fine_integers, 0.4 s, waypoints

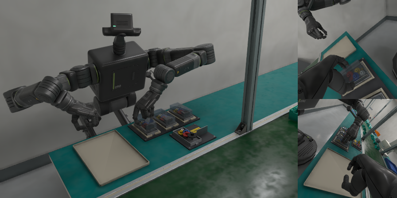R 499 -345 121, 0 0 -100, 17 98 0, 7, tips 18 31 107, 18 63 108, 6 43 74, -10 40 66, -21 39 60. L 469 -81 52, 0 0 -100, 0 100 0, 46, tips 16 -17 124, 24 -77 125, 6 -77 125, -10 -42 56, -22 -42 51. Base. Camera 1400 -604 661, -78 46 -43, 54 84 -7
49950,-34538,12099,-2752,-31283,-42,696,1789,3124,10686,1784,6307,10813,610,4335,7422,-977,3993,6597,-2105,3879,5978,46895,-8121,5176,9,31387,23,4573,1561,-1658,12444,2429,-7722,12532,643,-7741,12546,-1006,-4190,5623,-2185,-4153,5097,0,0,0

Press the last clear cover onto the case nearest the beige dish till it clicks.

49948,-34511,12129,-2751,-31282,-25,718,1796,3131,10685,1735,6240,10794,604,4350,7449,-983,3990,6548,-2078,3873,5982,47057,-8050,5071,8,31786,237,3133,1856,-5242,11335,2159,-5778,12060,613,-5872,11960,-1017,-4209,5611,-2113,-4077,5156,10,10,2
